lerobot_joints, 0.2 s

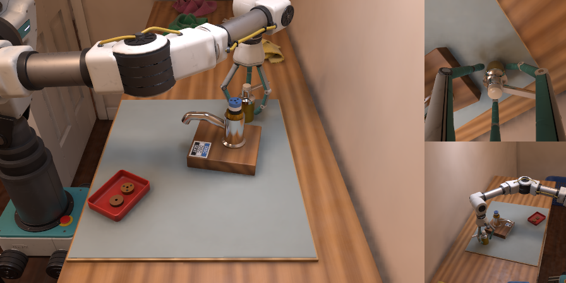R joints 111 12 -94 60 -83 91 -153, 691 36 51, 0 0 -100, 93 36 0, 59, tips 0 -36 199, 31 18 199, -31 18 199. Torso joints 172. Base. Camera 608 -860 654, -1 77 -63, 100 1 -1
{"j1.pos": 110.5, "j2.pos": 11.9, "j3.pos": -94.3, "j4.pos": 59.9, "j5.pos": -83.0, "j6.pos": 90.5, "j7.pos": -153.1, "grip.pos": 34, "thumb_x.pos": 0.0, "thumb_y.pos": -36.2, "thumb_z.pos": 199.3, "index_x.pos": 31.2, "index_y.pos": 17.9, "index_z.pos": 199.3, "middle_x.pos": -31.0, "middle_y.pos": 18.2, "middle_z.pos": 199.2, "t1.pos": 171.9, "forward.pos": 0.0, "left.pos": 0.0, "turn_left.pos": 0.0}

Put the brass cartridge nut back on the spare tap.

{"j1.pos": 110.5, "j2.pos": 11.9, "j3.pos": -94.2, "j4.pos": 60.0, "j5.pos": -83.0, "j6.pos": 90.5, "j7.pos": -153.1, "grip.pos": 29, "thumb_x.pos": 0.0, "thumb_y.pos": -31.2, "thumb_z.pos": 199.3, "index_x.pos": 27.2, "index_y.pos": 15.9, "index_z.pos": 199.3, "middle_x.pos": -27.0, "middle_y.pos": 16.2, "middle_z.pos": 199.2, "t1.pos": 171.9, "forward.pos": -0.1, "left.pos": 0.0, "turn_left.pos": 0.0}
